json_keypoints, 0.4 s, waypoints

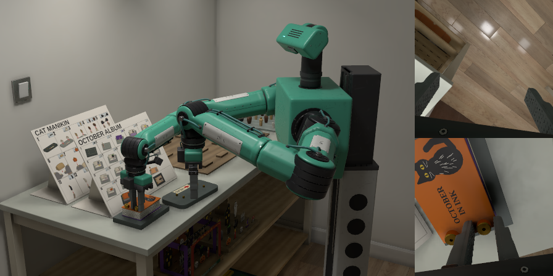R 650 153 68, 0 1 -100, -75 66 0, 25. L 457 407 252, 0 0 -100, 0 100 0, 110. Base. Camera 453 1839 876, -2 -95 -32, -100 2 0
{"right": {"points": [649.7, 152.3, 187.8, 666.5, 138.0, 67.7, 632.7, 168.0, 67.9]}, "left": {"points": [457.6, 407.2, 371.5, 457.3, 471.9, 251.4, 457.4, 341.9, 251.6]}, "base": [0.0, 0.0, 0.000]}

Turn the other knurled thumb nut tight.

{"right": {"points": [649.1, 152.6, 187.7, 655.1, 136.6, 67.6, 643.4, 169.6, 67.8]}, "left": {"points": [457.6, 407.2, 371.4, 457.4, 472.1, 251.4, 457.4, 342.1, 251.5]}, "base": [0.1, 0.0, 0.000]}
